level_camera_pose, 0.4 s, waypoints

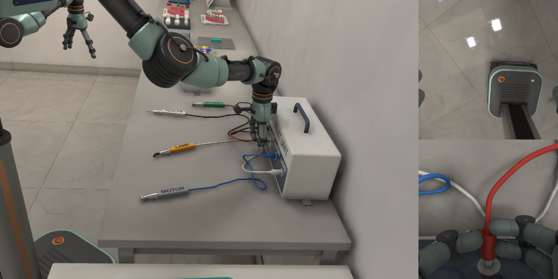R 201 605 979, 8 100 1, -10 0 100, 6, tips 0 -13 130, 12 9 130, -12 12 131. L -476 526 1459, 0 100 0, 84 0 -54, 126, tips 0 75 145, 12 -74 147, -12 -74 147. Base. Camera 655, 4 53 85, 100 -8 0
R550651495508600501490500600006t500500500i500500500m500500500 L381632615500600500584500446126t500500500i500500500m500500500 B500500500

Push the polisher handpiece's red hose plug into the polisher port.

R556651495508600501491500600000t500519486i500485491m500482490
